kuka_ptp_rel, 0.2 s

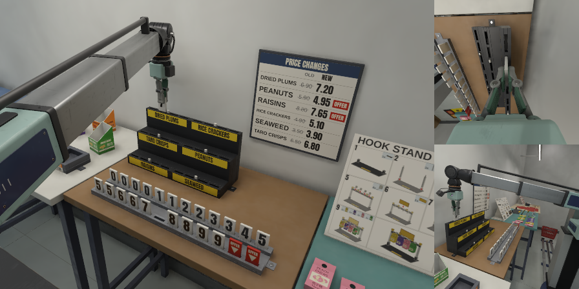R joints 70 96 249 246 0 -96 -70, 381 -889 238, 0 0 -100, 1 -100 0, 5. Torso joints 689. Base. Camera -296 -53 612, 41 -78 -46, -87 -49 5

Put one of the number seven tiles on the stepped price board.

PTP_REL {A1 -0.01, A2 -0.26, A3 -0.2, A4 -0.2, A5 0.01, A6 0.27, A7 0.01}
GRIP(0.0)
